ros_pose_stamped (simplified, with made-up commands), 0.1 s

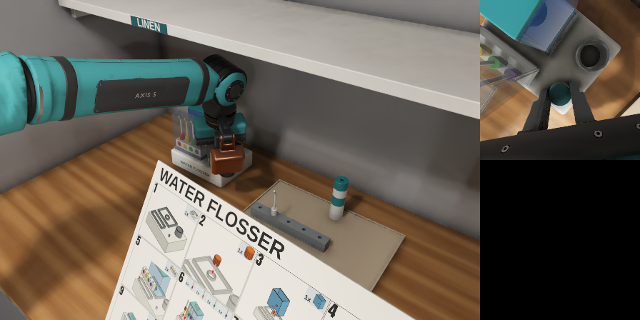R 684 -40 922, 13 16 -98, 77 -64 0, 29. Camera 93 -566 1456, 65 51 -56, 62 -79 0
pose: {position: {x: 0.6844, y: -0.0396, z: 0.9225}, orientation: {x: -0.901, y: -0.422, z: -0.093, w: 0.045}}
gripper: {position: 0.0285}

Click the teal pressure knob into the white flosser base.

pose: {position: {x: 0.6848, y: -0.0394, z: 0.9274}, orientation: {x: -0.901, y: -0.423, z: -0.091, w: 0.045}}
gripper: {position: 0.0205}
